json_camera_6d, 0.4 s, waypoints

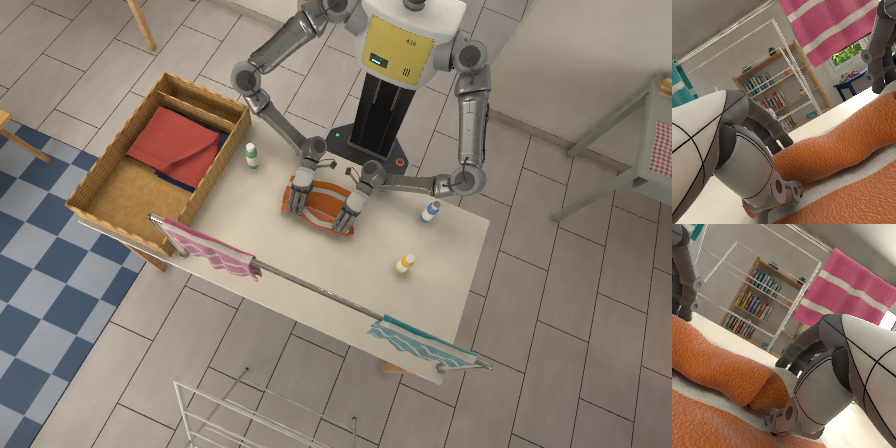R -131 -58 1482, -20 86 46, -23 42 -88, 46, tips 13 19 134, 25 81 135, 6 81 135, -11 82 131. L 8 2 1477, -45 75 49, 23 -43 87, 39, tips 14 -23 134, 25 -78 135, 7 -79 135, -11 -79 131. Base. Camera 2218, 10 -34 -93
{"right": {"position": [-0.131, -0.058, 1.482], "rotation": [0.952, 0.284, -0.111, -0.228, 0.420, -0.878], "gripper": 0.046, "thumb": [0.013, 0.019, 0.134], "index": [0.025, 0.081, 0.135], "middle": [0.006, 0.081, 0.135], "ring": [-0.011, 0.082, 0.131]}, "left": {"position": [0.008, 0.002, 1.477], "rotation": [-0.861, -0.508, -0.019, 0.234, -0.428, 0.873], "gripper": 0.039, "thumb": [0.014, -0.023, 0.134], "index": [0.025, -0.078, 0.135], "middle": [0.007, -0.079, 0.135], "ring": [-0.011, -0.079, 0.131]}, "base": [0.000, 0.000, 0.000]}

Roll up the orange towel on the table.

{"right": {"position": [-0.129, -0.059, 1.485], "rotation": [0.948, 0.291, -0.131, -0.274, 0.526, -0.805], "gripper": 0.064, "thumb": [0.011, 0.006, 0.134], "index": [0.025, 0.085, 0.135], "middle": [0.006, 0.085, 0.135], "ring": [-0.011, 0.085, 0.131]}, "left": {"position": [0.008, 0.000, 1.477], "rotation": [-0.869, -0.494, -0.036, 0.271, -0.534, 0.801], "gripper": 0.048, "thumb": [0.013, -0.018, 0.134], "index": [0.025, -0.082, 0.135], "middle": [0.007, -0.083, 0.135], "ring": [-0.011, -0.083, 0.131]}, "base": [0.000, 0.000, 0.000]}
